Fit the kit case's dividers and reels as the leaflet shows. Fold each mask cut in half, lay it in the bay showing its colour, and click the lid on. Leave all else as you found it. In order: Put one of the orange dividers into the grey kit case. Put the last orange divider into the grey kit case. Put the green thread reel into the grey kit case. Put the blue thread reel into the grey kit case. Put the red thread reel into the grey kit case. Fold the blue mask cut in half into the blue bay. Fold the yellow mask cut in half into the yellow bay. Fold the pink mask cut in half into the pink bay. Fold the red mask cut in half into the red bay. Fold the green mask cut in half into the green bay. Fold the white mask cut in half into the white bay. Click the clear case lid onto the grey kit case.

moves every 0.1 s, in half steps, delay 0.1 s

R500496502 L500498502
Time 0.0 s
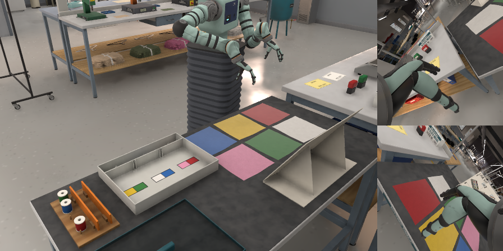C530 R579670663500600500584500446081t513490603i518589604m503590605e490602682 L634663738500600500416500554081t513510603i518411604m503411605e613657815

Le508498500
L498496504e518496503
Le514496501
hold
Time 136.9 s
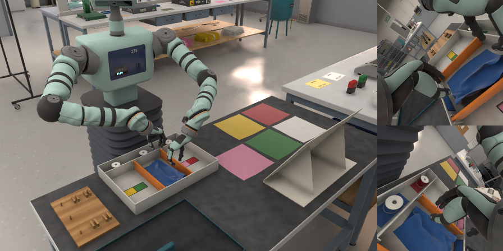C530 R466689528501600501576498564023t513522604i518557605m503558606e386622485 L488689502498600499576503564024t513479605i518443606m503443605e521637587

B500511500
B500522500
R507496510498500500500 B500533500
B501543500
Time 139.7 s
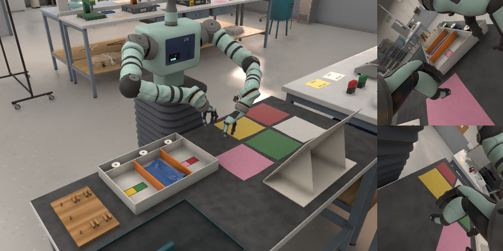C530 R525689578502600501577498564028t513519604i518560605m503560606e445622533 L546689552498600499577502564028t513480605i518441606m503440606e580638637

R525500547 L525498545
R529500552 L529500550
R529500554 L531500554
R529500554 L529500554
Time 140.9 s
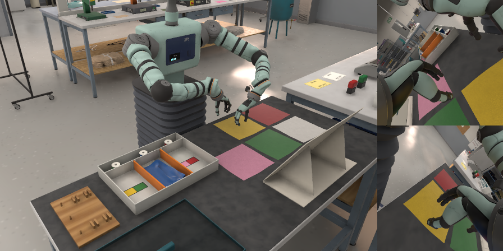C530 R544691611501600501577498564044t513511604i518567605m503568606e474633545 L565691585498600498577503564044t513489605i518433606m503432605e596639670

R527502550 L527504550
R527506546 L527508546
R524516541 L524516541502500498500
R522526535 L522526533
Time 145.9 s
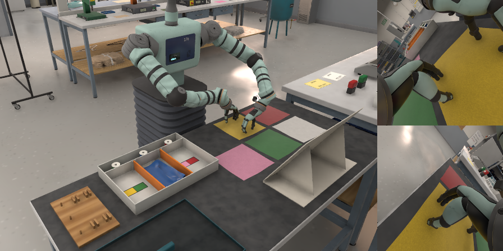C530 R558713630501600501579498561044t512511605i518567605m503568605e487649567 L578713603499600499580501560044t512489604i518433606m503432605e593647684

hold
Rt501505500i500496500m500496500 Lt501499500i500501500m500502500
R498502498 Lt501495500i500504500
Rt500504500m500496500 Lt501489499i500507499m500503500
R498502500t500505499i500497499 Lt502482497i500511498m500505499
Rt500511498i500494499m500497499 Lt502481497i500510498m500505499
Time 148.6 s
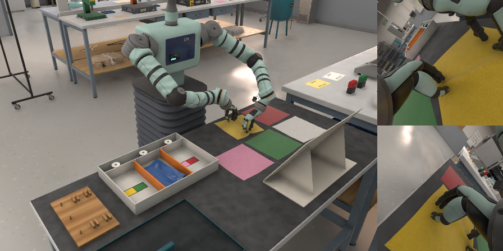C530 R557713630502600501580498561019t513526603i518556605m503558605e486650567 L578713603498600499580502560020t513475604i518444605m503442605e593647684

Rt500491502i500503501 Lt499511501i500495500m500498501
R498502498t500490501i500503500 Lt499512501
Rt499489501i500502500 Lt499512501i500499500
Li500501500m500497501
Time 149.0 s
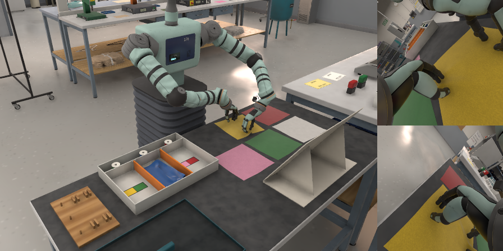C530 R558713630502600501579498561022t513524604i518559606m503559605e487650567 L578713603498600499580502561025t513478604i518439605m503442605e593647684

Rt499490501i500499500m500502500 Lt500510502i500502500
Rt499490501 Lt500505501i500501500m500499500
Lt500496500i500503499m500502499
Ri500499500 Lt501491498i500506499m500505499
Rt500490501m500499500 Lt501490498m500505499
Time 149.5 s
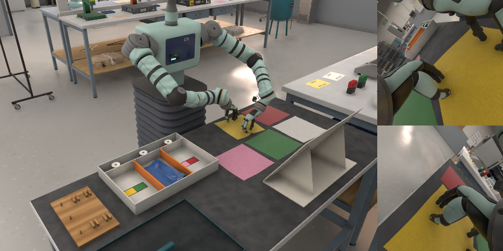C530 R558713630502600501580498561026t513521604i518560605m503560605e487650567 L578713603499600499580502561026t513479604i518441605m503441605e593647684

Lt500503501i500499501m500498501
hold
Lt500506502
Lt500506501i500497500
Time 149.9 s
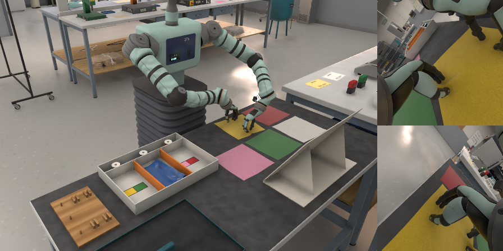C530 R558713630502600501579498561027t513520604i518559605m503559605e487650567 L578713603499600499580502561021t513477604i518444605m503443605e593647684

R496502498500500502500 Lm500498500
R498502498498500504500 L498504500502500498500t500505501i500499500
R498502498496500504500
Rt499493501 L498504500500500498500t500505501
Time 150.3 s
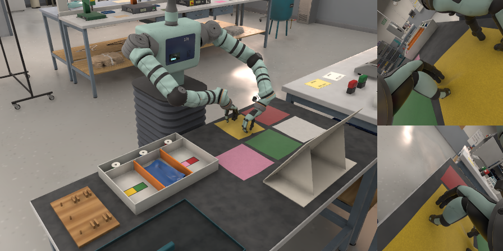C530 R558713630500600501580499561028t513518604i518559605m503559605e487649568 L578713603499600500580501561025t513479604i518441605m503442605e593647683

R498504498t500498501
Rt500506500 L500504502t499505501
Rt500507500
Rt500508499m500499500 Lm500501500
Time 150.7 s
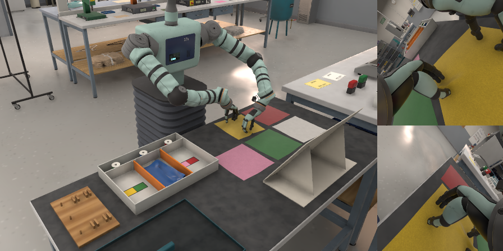C530 R558713630499600500580501561034t513512605i518559605m503559605e488649568 L578713603500600500580500561026t513480605i518442605m503441605e593647683

Rt500509499
Rt500509499i500499500 Lt500506500
Ri500498500m500498500 Lt500502500i500501500
Rt500507499i500495500m500495500 Lt500499500
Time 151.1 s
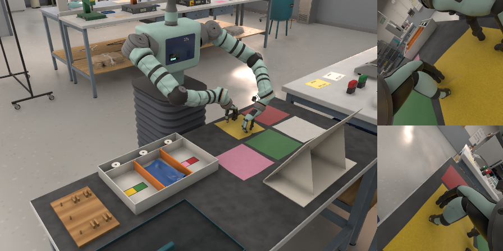C530 R558713630499600500579501561028t512519605i518559605m503559605e488649568 L578713603500600500579500561026t513480605i518442605m503442605e593647683

Lt500491498i500505499m500502499
Rt501507498i500495499m500498499 Lt501484496i500509498m500505499
R496502498t501512496i499490497m500496498 Lt502481494i500512496m500506498
Rt502518494i499486496m500495498
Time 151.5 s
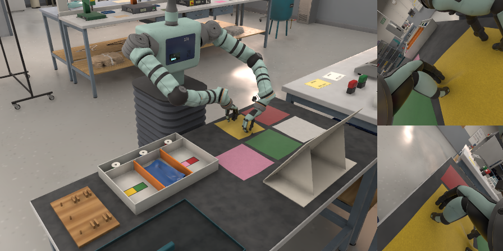C530 R558713630500600500579500561018t513526604i518557605m503556605e488649568 L578713603500600499579501561015t513471603i518444605m503444604e593647684

R496504498t500497501i500501500m500499500 Lt501491497i499510497m500504499
Rt500497502i500500501m500500501 L498502502t500496499
Rt499488504i501506502m500501502
R498502500i500505502 L500504502i500504499m500503500
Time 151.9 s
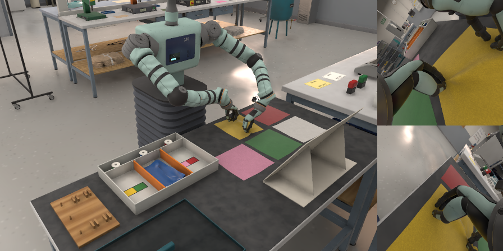C530 R558714630499600500580501561009t513530603i517550604m503553604e488649568 L578714603500600499579500561001t514463600i517451603m503447603e593647684

Rt499494502i501506502 Lt500498500i500503500
Rt499494502 Lt500502502i500501501m500502501
Ri500506502m500502502 Lt499504502i500500501m500501501
Rt499493501i500507502 Lt499505502i500499501
Lt499505502i500498501
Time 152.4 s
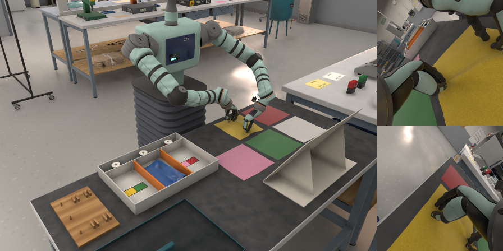C530 R558713630499600500580501561012t513528604i518552605m503553605e488649568 L577714603500600499579501561002t514464602i517452604m503448604e593647683

Rt499493500 Lm500500501
Ri500507501m500502501 Lt499504501i501497501
Rt500497500
Rt501500500 Lt500499500i501500500m500501500
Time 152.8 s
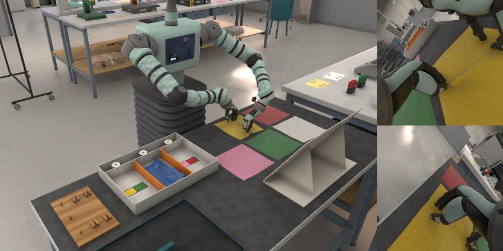C530 R558713630500600500580501561019t512522605i518553605m503553605e488649568 L577714603500600499579501561004t513466603i517452604m503448604e593647683

Rt501502500m500502501 L500504502t501492498i500504499m500504500
Rt501503500 L500502502t501487495i499508497m500505498
Rt501503500i501506501 Lm500505499
Rt501504500m500502501 L502502504t501489495m500506498
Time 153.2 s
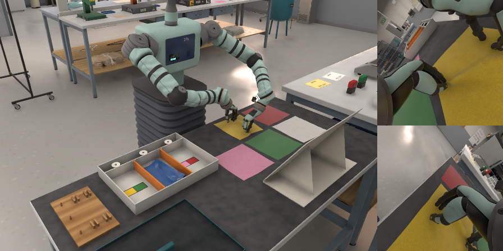C530 R558713630500600500579501561020t512522605i518554605m503554605e488649568 L577714603500600499579500561000t513465602i517453603m503450604e593647683

Rt501504500i501506501 Lm500504499
Rt501505500m500502501 Li500508497
Lt502489495
Rt501504499i500506501m500503501 Lm501504499
R498502504t501497499i500512500m500510500
R498496506t501490499i500519500m500517500 Lt501488495
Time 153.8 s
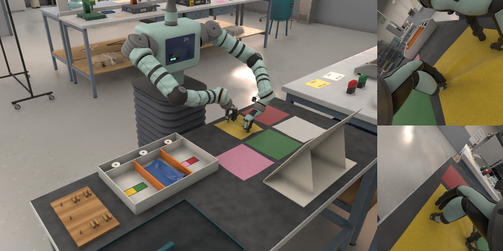C530 R557713629499600500580501561020t512523605i518556605m504555605e488649568 L577714603500600500579500561000t513464602i517453604m503452604e593647684

R498490508t501483499i500525498m501522499
R496484508t500486500i500515499
R496482508i500501500m500504500
R496482506i500494501m499497500
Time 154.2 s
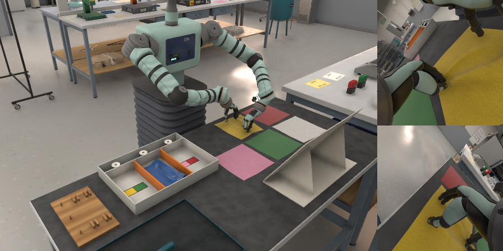C530 R557712631499600499580501561053t513511604i518578604m504575605e488648568 L578714603500600499579501561000t513464602i518453604m504452604e593647684

R496488504i500493500 Li499509497
Ri500496500
hold
Rm500499500 Li500509497
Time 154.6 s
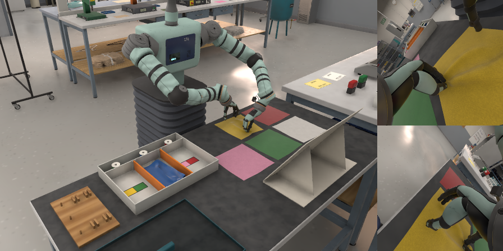C530 R557710632499600499580501561052t513507604i518572605m503572605e488648567 L578714603500600499579501561000t513464602i517453604m504452604e593647684

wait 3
L500500502t501487495
L500496502
R498500500 L500492500m500504499
R498502502 L500488498i499510496
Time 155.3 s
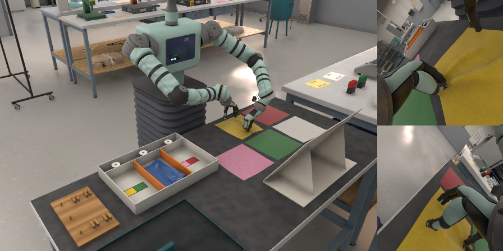C530 R557710632499600500580501561052t513507604i518571605m503571605e488648567 L578713603500600500579500561000t513464603i517453604m504453604e593647684

R496504502502500498500 L498482498t501487494
R496504500 L498480498m500504498
R496502500 L498482498
R496502500 L498486500
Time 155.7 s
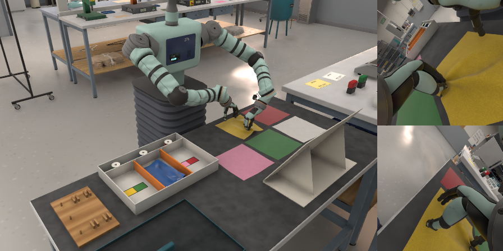C530 R557711632500600500580500561052t513507604i518571605m503571605e488649568 L578710602500600500579500561000t513464603i516453604m504453604e594646684

L500488500
R498500500 L500490500
hold
hold
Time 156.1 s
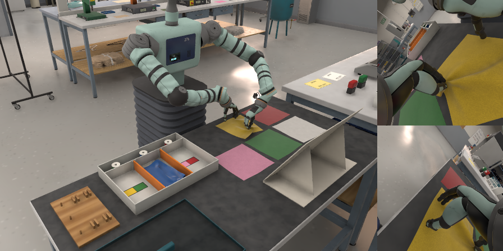C530 R557712632500600500580500561052t513507604i518571605m503571605e488649568 L579708602500600500579500561000t513464603i516453604m504454604e595644684

hold
hold
hold
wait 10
R498500498500500498500
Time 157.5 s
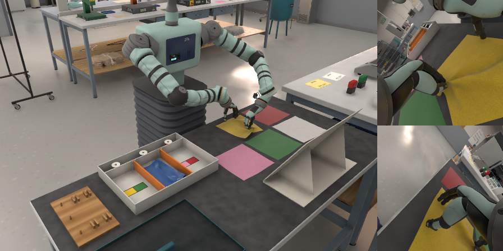C530 R557712632500600500580500561052t513507604i518571605m503571605e488649568 L578708602500600500580500561000t513464603i516453604m504454604e595644684

R498502494
R496502492
R496502492
hold
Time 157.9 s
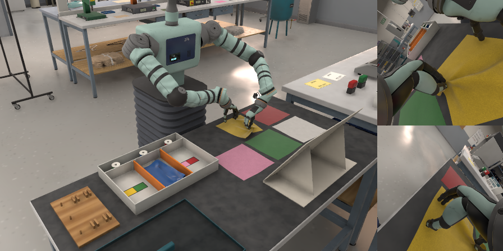C530 R557713631501600500579499561052t513507604i518571605m503571605e487649567 L578708602500600500580500561000t513464603i516453604m504454604e595644684

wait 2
R498498500
R498500500
R498502500
R498502500
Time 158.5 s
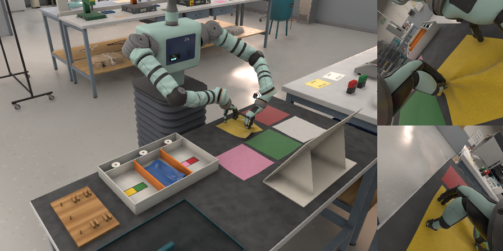C530 R557713630500600500580499561052t513507604i518571605m503571605e487650567 L578708602500600500580500561000t513464603i516453604m504454604e595644684

R496504500t500501500
hold
R498502500t500501500
hold
Rm501500501
Rt499502500
Ri499500500
R496502500
hold
Rt500506500i500495500m500495500
R496502500500500500500
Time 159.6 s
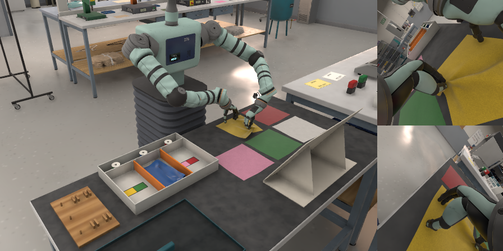C530 R557713630501600500580499560052t513507604i517571605m504571605e487650567 L578708602500600500580500561000t513464603i516453604m504454604e595644684

Ri501495500
Rm500495500
Rt500506500
Rt500501500m500498500
Rt500508500i500495500m500497500
Rt501516499i499491499m500495499
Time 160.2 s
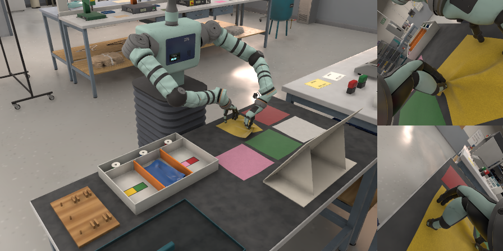C530 R557713630501600500580499560047t513508604i518566605m503569605e486650567 L578708602500600500579500561000t513464603i516453604m504454604e595644684

Rt501522497i499488498m500493499
R498500500t501522497i499490498m500492499
Rt500501500i500507501m500499501
hold
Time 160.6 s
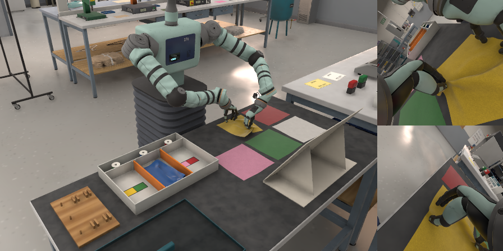C530 R557713630500600500580500560024t513523603i517555604m503563604e487650567 L578708602500600500580500561000t513464603i516453604m504454604e595644684

Rt499486502m500503501
Rt500489501i501507501m500504501
Rt500491500i501505500
Rt500491500
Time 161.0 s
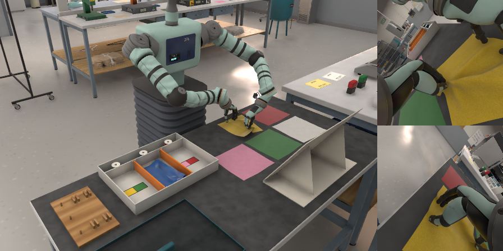C530 R557713630501600500580499560035t513517604i517564605m503564605e487650567 L578708602500600500579500561000t513464603i516453604m504454604e595644684

hold
Ri500502500
Ri500499500
Rt500499500m500503500
Rt500500501i500498500
R496502500
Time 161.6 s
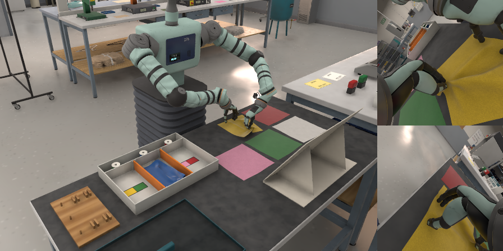C530 R557713630501600500580499560043t513510604i518566605m503565605e487650567 L578708602500600500580500561000t513464603i516453604m504454604e595644684

Rt500501501
Rm500500501
Rt501502500m500498500
hold
Rt501503500
Rm500498500
Rt501504500m500498500
Rm500498500
Rt501505500
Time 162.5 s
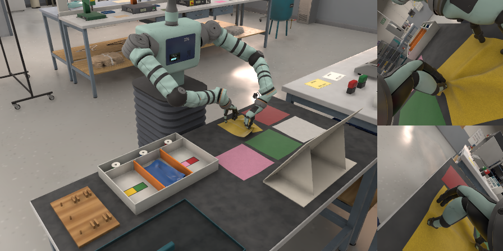C530 R557713630500600500580500560042t512511605i518565605m503565605e487650567 L578708602500600500580500561000t513464603i516453604m504454604e595644684

Rm500498500
Rt502506500m500498500
R498502500
Rt502507499
R498502500
hold
Rt501506499
hold
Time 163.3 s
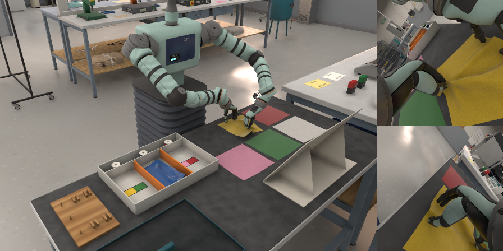C530 R557713630500600500580500561038t513514604i518565605m503564605e487650567 L578708602500600500580500561000t513464603i516453604m504454604e595644684

hold
Ri499500500
R498502500
Rt500503500
Rt500502500m500501500
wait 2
Rt500501500
hold
Rt500501501m500501501
Rt500500501
R498504500
R498504500t499500500m500502500
Rt499499500
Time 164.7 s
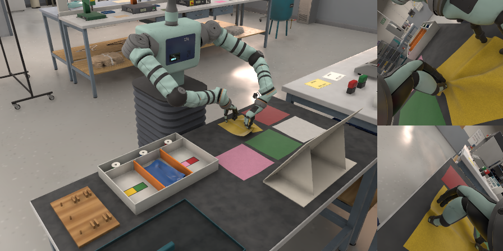C530 R557713630500600500580500560037t513515605i517565605m503564605e487650568 L578708602500600500580500561000t513464603i516453604m504454604e595644684

R496502498
hold
R498502500t499498500
R498504500
Rt499498500m500501501
hold
Ri501500500
Rt499498500
Rt499497500
hold
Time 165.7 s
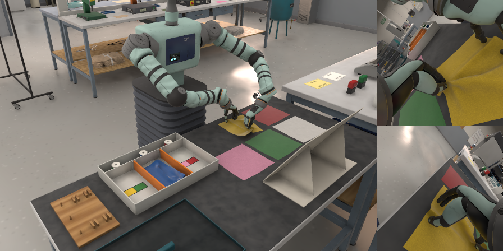C530 R557713630501600500580499560038t513514604i518565605m503565605e487650568 L578708602500600500580500561000t513464603i516453604m504454604e595644684

R496502498
hold
R496504498
hold
hold
Rt499497501
Rm500502500
hold
R498502498t498496500
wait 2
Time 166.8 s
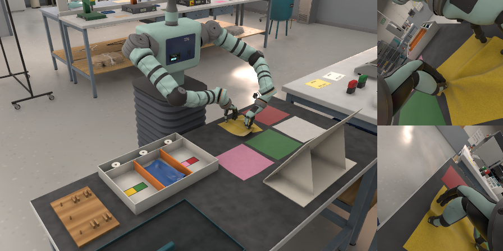C530 R557713630500600500580499560039t513514605i518565605m503566605e487650568 L578708602500600500580500561000t513464603i516453604m504454604e595644684

R496504498t498496500
R496502498
Rm500500501
hold
hold
Rt499495500m500499500
hold
hold
Rt499496501
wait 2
R496504498
hold
R496502498t499496500
hold
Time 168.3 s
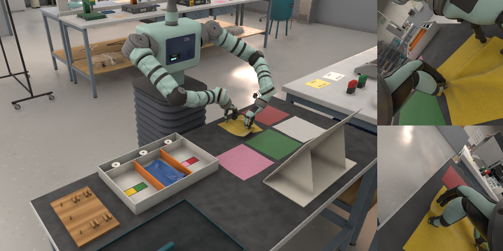C530 R557713630500600500580500560039t512514605i518565605m503565605e487650568 L578708602500600500580500561000t513464603i516453604m504454604e595644684

hold
R496500498
hold
hold
R496502498
hold
Rt500496499
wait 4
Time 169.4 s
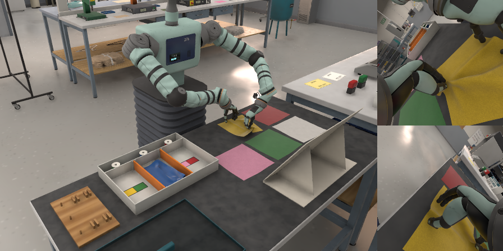C530 R557713630501600500580499560041t512511604i518565605m503565605e487650567 L578708602500600500580500561000t513464603i516453604m504454604e595644684

Ri499500500
Rt500500501
Rt501501501
hold
Rt501501500
R498500500t501501500m500499500
Rt501502500
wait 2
Rt501503500m500499500
hold
Rt501504500
hold
R498502500t501505500
hold
Rm500498500
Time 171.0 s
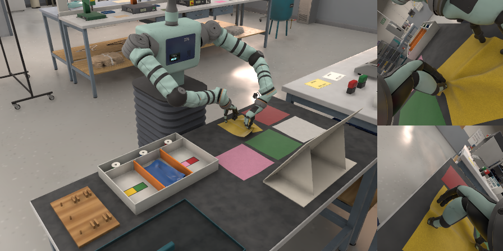C530 R557713630501600500580499561041t513512605i517565605m504565605e487650568 L578708602500600500580500561000t513464603i516453604m504454604e595644684

R498500500
Rt501506500
hold
R496502500
hold
R498500500t501506499m500501500
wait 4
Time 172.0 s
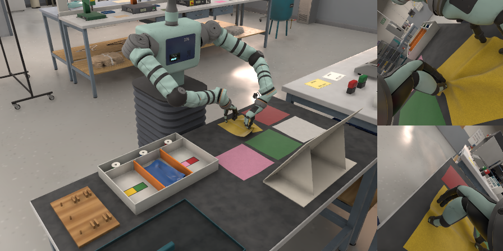C530 R557713630500600500580500560037t513515604i517565605m504564605e487650567 L578708602500600500580500561000t513464603i516453604m504454604e595644684

Rt500503500i501500500m500502500
Rt500502500
R498502500
hold
R498500500t500501500
hold
hold
Ri499500500
Rt499500500
hold
Rm500499500
Rt499499500
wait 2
R498498500
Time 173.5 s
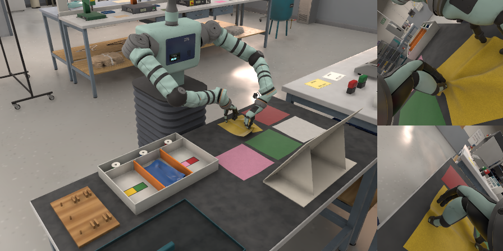C530 R557713630500600500580499560038t513515604i517565605m504565605e487650567 L578708602500600500580500561000t513464603i516453604m504454604e595644684

Ri501500500
Rt499498500
Rt499498501
hold
hold
R498498500
hold
Rt499498500
hold
hold
hold
Rt499498499
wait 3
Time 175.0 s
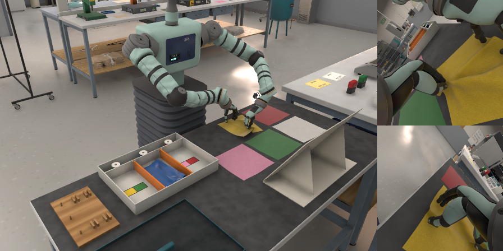C530 R557713630501600500580499560039t513514604i518565605m504565605e487650568 L578708602500600500580500561000t513464603i516453604m504454604e595644684

hold
Rt499499500
hold
hold
hold
hold
hold
Rt500500501
Rt500501501
hold
hold
hold
hold
hold
Rt501501499
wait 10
Rt500501501
hold
hold
hold
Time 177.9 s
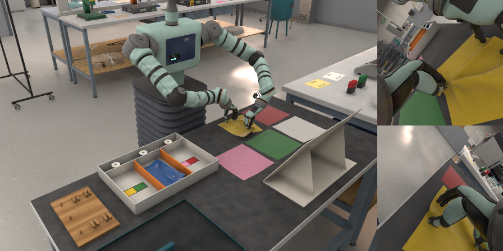C530 R557713630501600500580499560038t513514605i518565605m504565605e487650567 L578708602500600500580500561000t513464603i516453604m504454604e595644684

hold
hold
hold
hold
hold
Rt501500499
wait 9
Rt500500501
hold
hold
hold
hold
hold
hold
Rt499500499
hold
hold
hold
hold
R496498500
R496500500
hold
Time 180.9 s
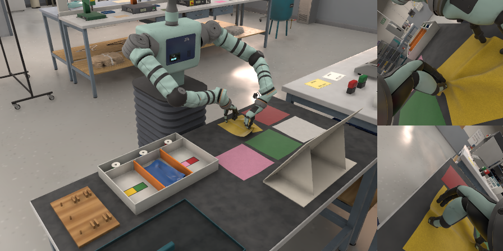C530 R557713630501600500580499560038t512514604i518565605m504565605e487650567 L578708602500600500580500561000t513464603i516453604m504454604e595644684

R498500500
Rt500499501
Rm500501501
Ri499500501
Ri499500500
Rt502505500i500495500m500495500
Rt502507500i500491500m500491500
hold
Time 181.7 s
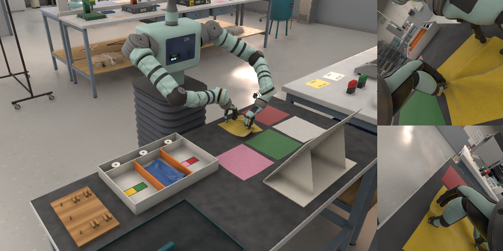C530 R557713630501600500580499560037t513514605i518563605m504564606e487650568 L578708602500600500580500561000t513464603i516453604m504454604e595644684

hold
hold
hold
Rt502507499
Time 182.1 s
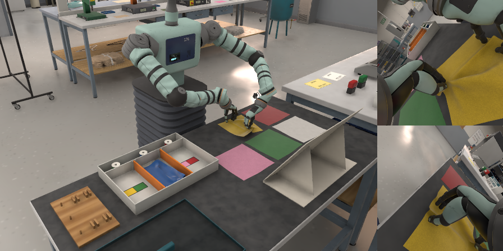C530 R557713630500600500580500560027t513517605i518556606m504556605e487650567 L578708602500600500580500561000t513464603i516453604m504454604e595644684

Rt502506500
Rt501505500
Rt501503500
Rt501506499
Rt502509498
Rt502511497
Rt502508498
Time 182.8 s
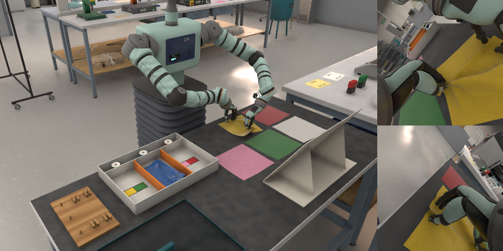C530 R557713630500600500580500560025t513518605i518556606m504556605e487649568 L578708602500600500580500561000t513464603i516453604m504454604e595644684

Rt501500500
Rt500495501
hold
hold
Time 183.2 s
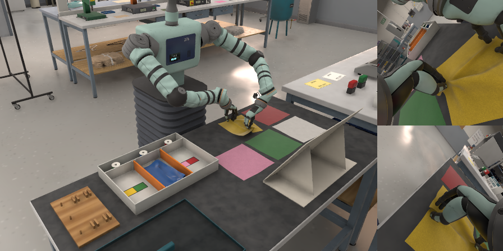C530 R557713630501600501580499560019t515524604i518555605m504555605e487650568 L578708602500600500579500561000t513464603i516453604m504454604e595644684

hold
Rt500505501i500494500m500494500
Rt500507501i500493500m500492500
hold
Ri500494500
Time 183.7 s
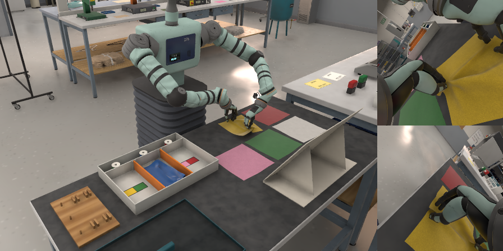C530 R557713630501600501580499560017t515523605i518553606m504551606e487650567 L578708602500600500580500561000t513464603i516453604m504454604e595644684

Ri500497500
hold
hold
hold
